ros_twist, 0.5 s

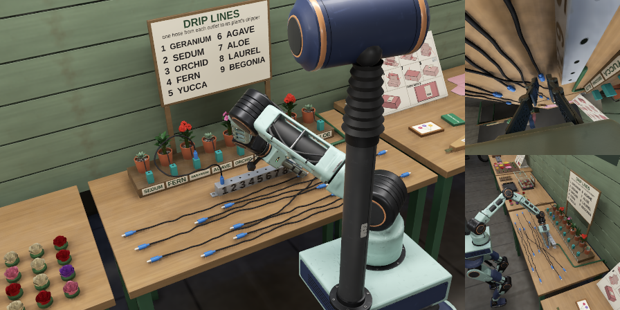R 587 -98 31, 4 -70 -71, 100 4 1, 22. Base. Camera -688 583 984, 81 -28 -52, -37 -93 -8

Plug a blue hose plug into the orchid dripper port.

twist: {linear: {x: -0.001, y: -0.002, z: -0.015}, angular: {x: 0.00, y: 0.00, z: 0.00}}
gripper: {position: 0.000}
cmd_vel: {linear: {x: 0.000, y: 0.000}, angular: {z: 0.000}}
